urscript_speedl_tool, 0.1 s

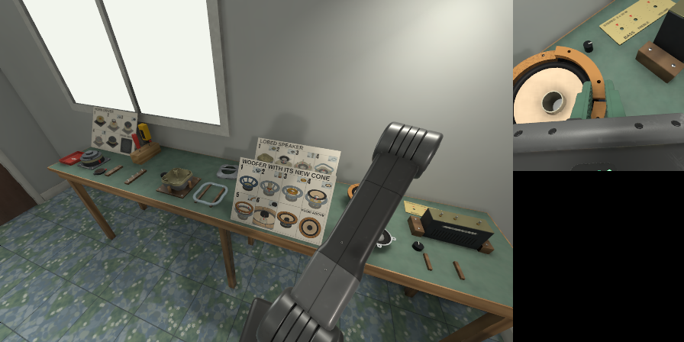R 577 653 656, 65 65 40, 52 2 -86, 16. Base. Camera 758, 0 59 81, 100 0 0

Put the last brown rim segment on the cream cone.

speedl(in_tool([-0.016, 0.000, 0.012, 0.00, 0.00, 0.00]), a=5)
rq_move(233)
set_base([0.000, 0.000, 0.00])
